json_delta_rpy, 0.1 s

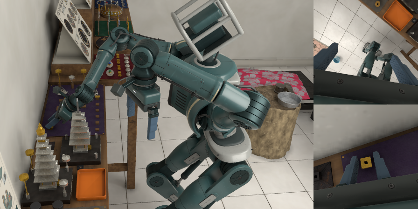R 645 -62 25, 71 -8 -70, -11 -99 -1, 32. L 323 383 337, 2 3 -100, 37 -93 -2, 110. Base. Camera 423 1172 923, -15 -82 -55, -99 14 6

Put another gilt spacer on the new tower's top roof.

{"right": {"position": {"x": -0.1, "y": -0.6, "z": -2.3}}}
